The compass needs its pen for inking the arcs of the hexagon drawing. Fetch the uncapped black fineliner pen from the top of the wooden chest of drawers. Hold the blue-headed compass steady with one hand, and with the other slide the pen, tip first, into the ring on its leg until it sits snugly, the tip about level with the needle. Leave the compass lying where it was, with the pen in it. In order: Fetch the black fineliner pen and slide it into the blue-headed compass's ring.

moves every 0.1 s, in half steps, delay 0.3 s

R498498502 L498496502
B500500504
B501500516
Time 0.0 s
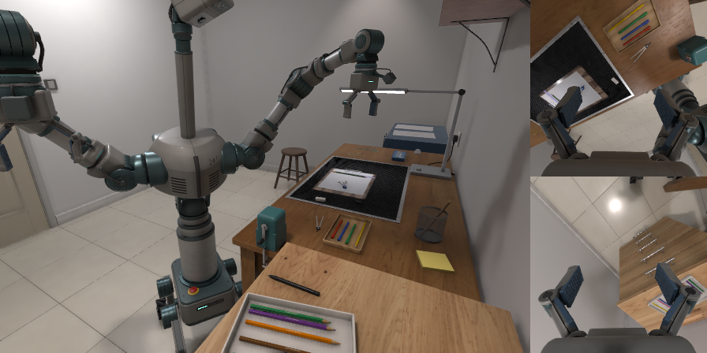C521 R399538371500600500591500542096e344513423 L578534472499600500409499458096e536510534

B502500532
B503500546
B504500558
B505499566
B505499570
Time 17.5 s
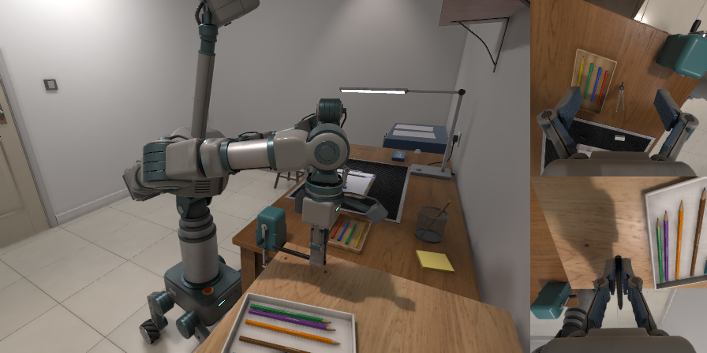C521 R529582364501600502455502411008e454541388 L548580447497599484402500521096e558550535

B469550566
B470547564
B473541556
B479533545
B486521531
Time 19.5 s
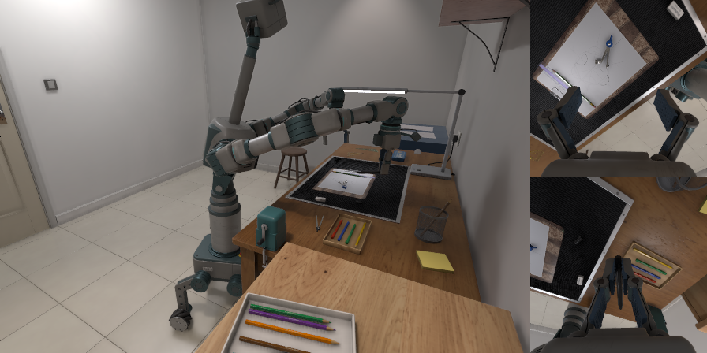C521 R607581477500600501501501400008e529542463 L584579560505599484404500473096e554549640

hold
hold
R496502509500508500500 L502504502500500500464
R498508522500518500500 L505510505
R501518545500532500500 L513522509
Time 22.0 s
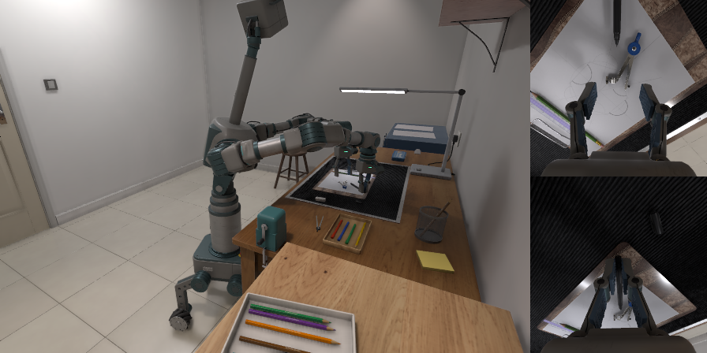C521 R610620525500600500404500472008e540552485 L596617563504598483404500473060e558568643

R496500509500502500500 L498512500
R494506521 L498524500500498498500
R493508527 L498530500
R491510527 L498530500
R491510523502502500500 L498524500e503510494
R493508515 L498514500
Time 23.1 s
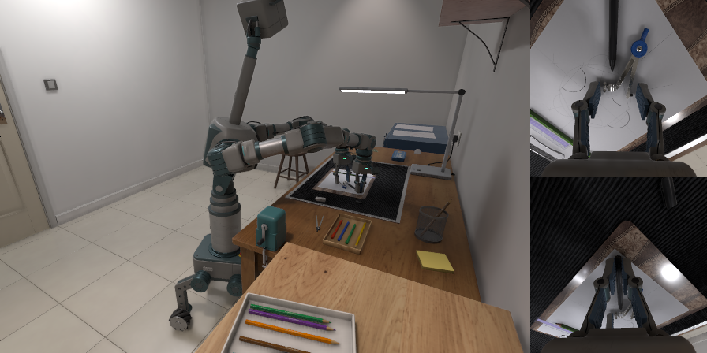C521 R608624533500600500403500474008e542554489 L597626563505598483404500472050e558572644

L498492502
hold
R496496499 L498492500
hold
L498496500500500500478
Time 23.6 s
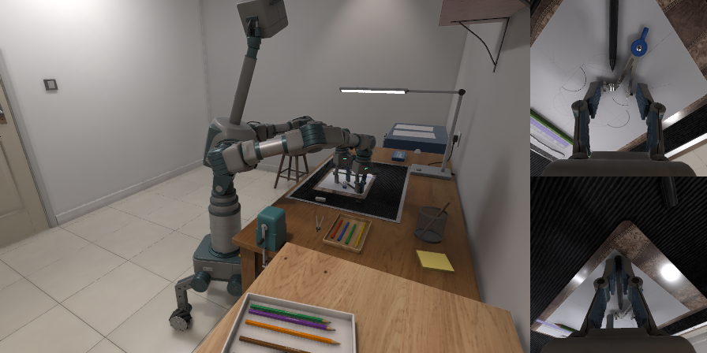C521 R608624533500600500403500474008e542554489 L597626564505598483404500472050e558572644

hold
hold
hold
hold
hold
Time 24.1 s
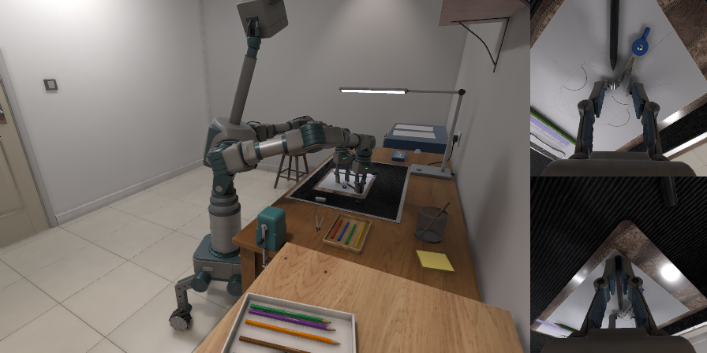C521 R608624533500600500403500474008e542554489 L597625564505598483404500472036e558572644

hold
L498496498500500500490
hold
hold
hold
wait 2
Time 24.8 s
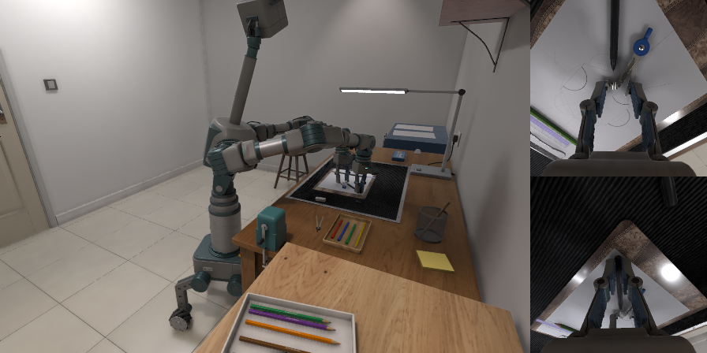C521 R608624533500600500403500474008e542554489 L597625564505598483404500472035e558572644

R496498501
R493498505
R490498510
R489498512
R489498512
R491498513
R493496513
R493496513
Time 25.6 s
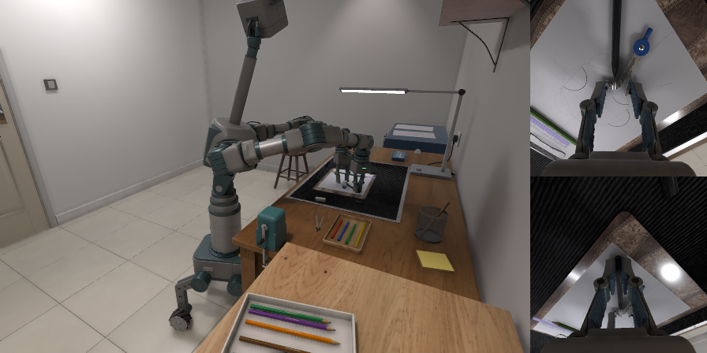C521 R607624536500600500403500474008e542554490 L597625564505598483404500472035e558572644

R493496513
R493498513
R491498517500500500500
R490498518
R490498518
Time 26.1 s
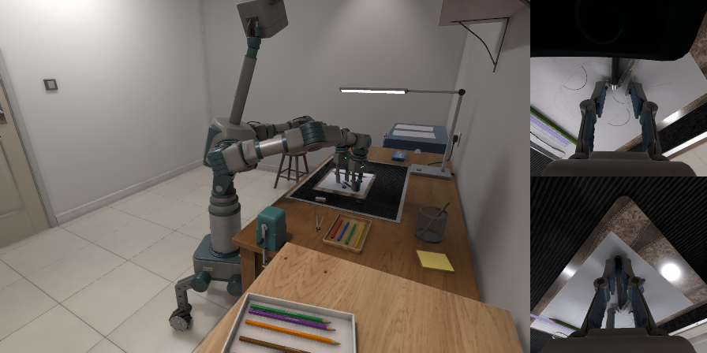C521 R606624539500600500403500474008e542554492 L597625564505599484404500472035e558572644

R490498518
R491498515
R492498511
R493498507502500500500
hold
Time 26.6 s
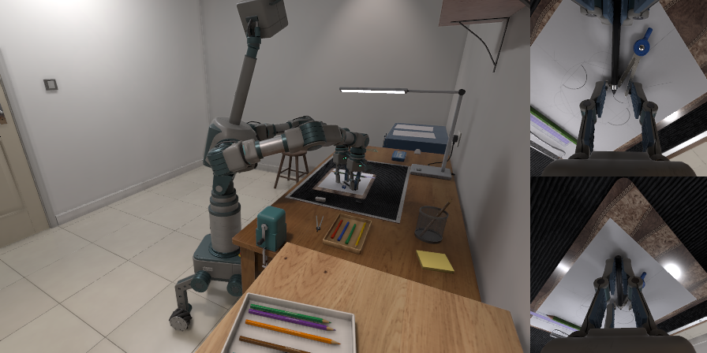C521 R605624542500600499403500475008e542554495 L597625564505599484404500472035e558572644

hold
R496498499
R496498497
R497498493
R498498491
hold
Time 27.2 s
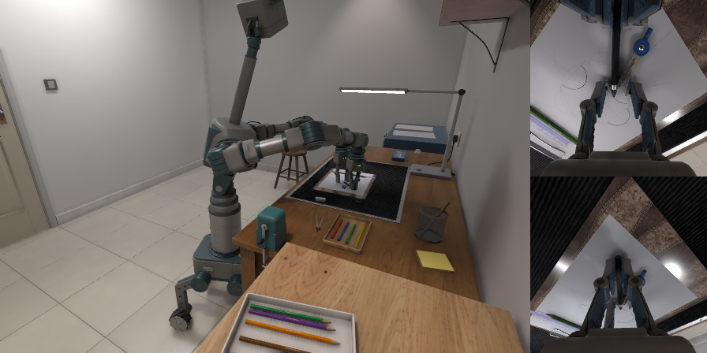C521 R605624543500600500403500475008e542554495 L597625564505599484404500472035e558572644

hold
hold
R499496496500500500518 L498496502500500500520
hold
hold
hold
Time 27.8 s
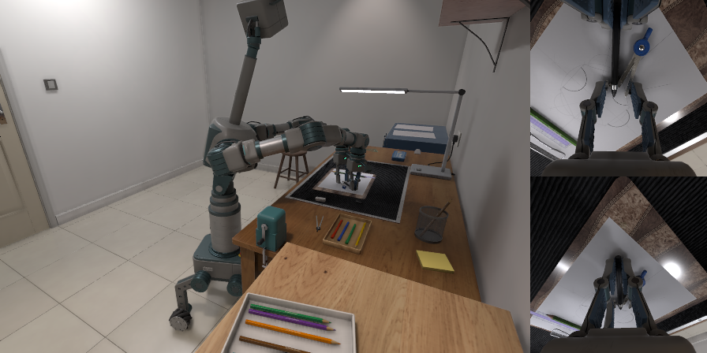C521 R605624542500600500403500475008e542554494 L597625563505598483404500472036e558572644

hold
hold
R496490499 L496490497
R496478499 L496478497
R493458495 L492458498
R488434489 L485434501
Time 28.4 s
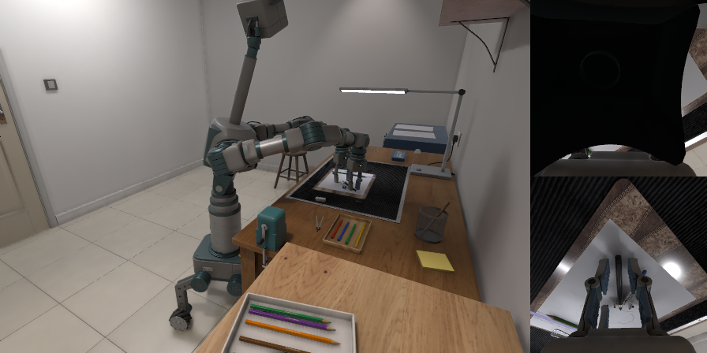C521 R605624542500600500403500475026e542554494 L597625564505598483404500472056e558572644

R477420481 L473420505
R469420471 L458420506e490458508
R467436469 L458436506e490466510
R476456477 L469456504
R486476487 L481478502502500500500
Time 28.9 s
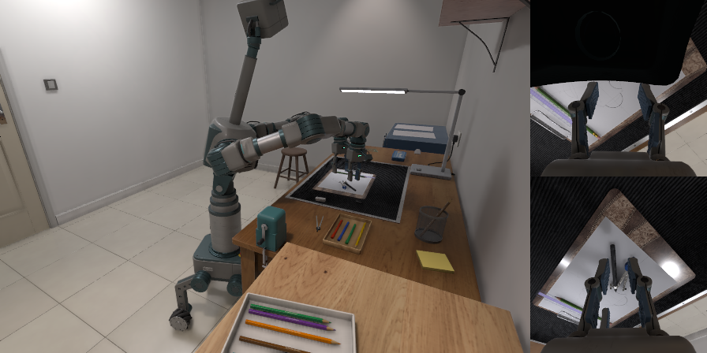C521 R601608538500600500403500475026e538544488 L591609565505598483404500472056e556564646

L494490501
hold
hold
hold
hold
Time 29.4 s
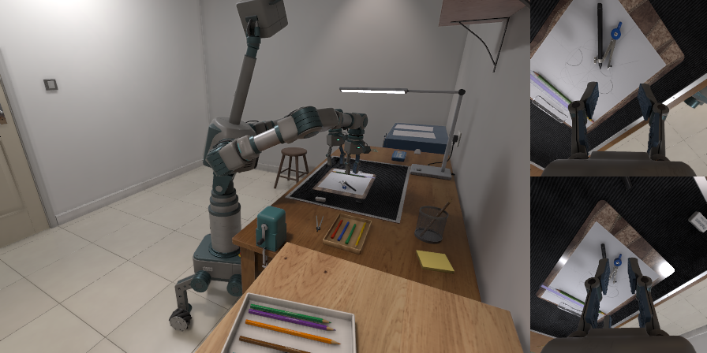C521 R598602535500600500403500475026e535540485 L587603565505599484404501472056e555561647

hold
hold
hold
hold
hold
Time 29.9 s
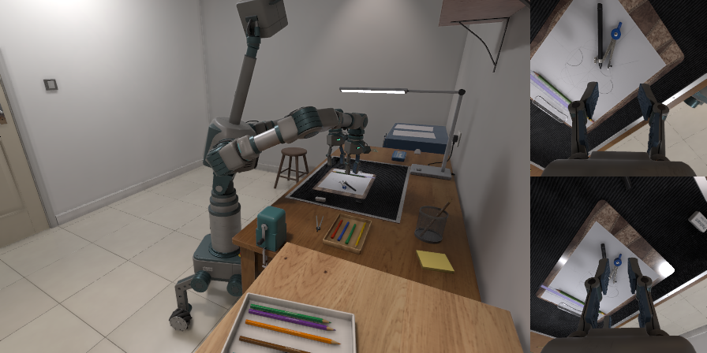C521 R598602535500600500403500475026e535540485 L587603565505599484404500472056e555561647

hold
hold
hold
hold
hold
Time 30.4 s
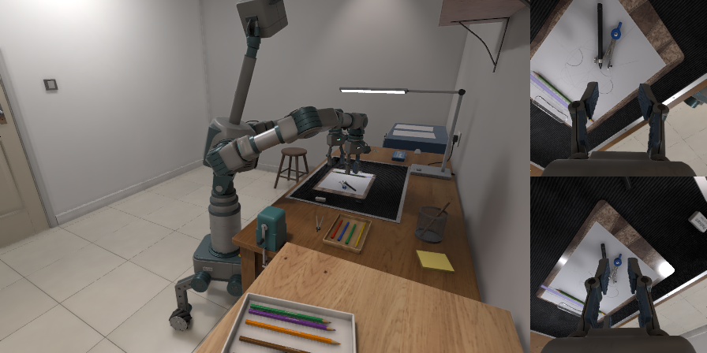C521 R598602535500600500403500475026e535540485 L587603565505599484404500472056e555561647

done
